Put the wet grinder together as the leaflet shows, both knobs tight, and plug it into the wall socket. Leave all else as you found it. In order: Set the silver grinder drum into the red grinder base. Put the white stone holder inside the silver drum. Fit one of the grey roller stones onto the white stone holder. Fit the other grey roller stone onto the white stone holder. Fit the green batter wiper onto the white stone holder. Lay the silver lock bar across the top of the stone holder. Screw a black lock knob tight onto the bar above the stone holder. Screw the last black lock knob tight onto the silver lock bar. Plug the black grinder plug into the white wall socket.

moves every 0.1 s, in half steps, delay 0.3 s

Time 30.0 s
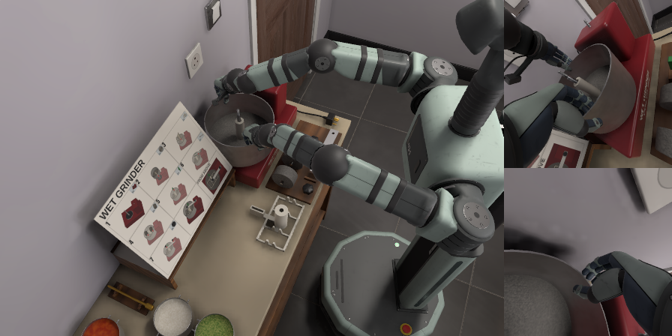C556 R465772503499600506449495586026t514522605i517561604m504562604r490559602e541697467 L495776455499600505550505414023t512478604i518444605m503442605r490439602e538693377

R516416475500494500500t500492500i500506500m500506500r500507500e518446504 L492434431498510501500r500501500e494456436
R528440454497488499500m500502500 L487448407498514501500m500501500
R540466434497482499500 L485460395497518499500r500503500
R551488417497478499500 L485466388497518499500
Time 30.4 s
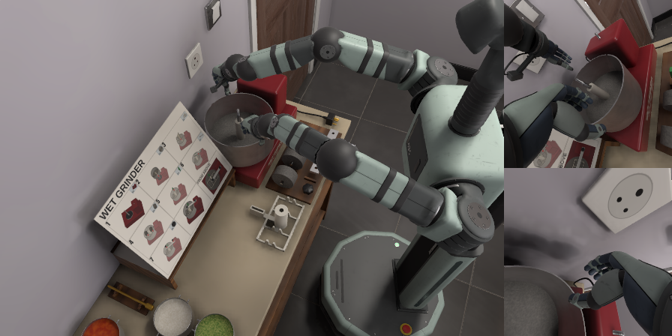C556 R465757503499600505448495585053t512508604i517573605m504573605r490573602e544686467 L494762451499600505548505413044t512488604i518433606m503431605r490428602e539682371

R555500407497474499500 L485466388497518499500
R558506402495474498500 L486466388498518501500
R558508404495474498500 L486466388498516501500
R557510405497474497500 L485466388497516499500
